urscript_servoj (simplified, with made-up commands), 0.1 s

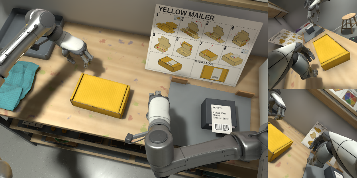R joints 57 35 -93 136 -4 -105 104, 492 -14 170, 34 5 -94, 94 8 35, 32, tips 15 27 134, 25 75 135, 7 75 136, -11 43 71. L joints 43 53 -33 80 103 -83 -64, 641 321 119, -6 -7 -100, -2 100 -7, 39, tips 14 -23 134, 25 -78 136, 6 -78 135, -11 -43 71. Torso joints 798. Base. Camera 166 0 969, 43 8 -90, 22 -98 2
right: servoj([0.9960, 0.6023, -1.6229, 2.3717, -0.0753, -1.8257, 1.8124])
right: rq_move(177)
right: set_thumb([0.015, 0.027, 0.134])
right: set_index([0.025, 0.075, 0.135])
right: set_middle([0.007, 0.075, 0.136])
right: set_ring([-0.011, 0.043, 0.071])
left: servoj([0.7549, 0.9170, -0.5700, 1.3988, 1.7947, -1.4463, -1.1211])
left: rq_move(159)
left: set_thumb([0.014, -0.023, 0.134])
left: set_index([0.025, -0.078, 0.136])
left: set_middle([0.006, -0.078, 0.135])
left: set_ring([-0.011, -0.043, 0.071])
set_torso([0.798])
set_base([0.000, 0.000, 0.0000])

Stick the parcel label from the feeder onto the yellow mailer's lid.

right: servoj([0.9317, 0.7976, -1.7331, 2.4439, -0.3255, -1.7467, 1.8394])
right: rq_move(178)
right: set_index([0.026, 0.075, 0.136])
left: servoj([0.7275, 0.9826, -0.5139, 1.4212, 1.8397, -1.4555, -1.1845])
left: set_thumb([0.014, -0.024, 0.134])
set_base([0.000, 0.000, -0.0001])
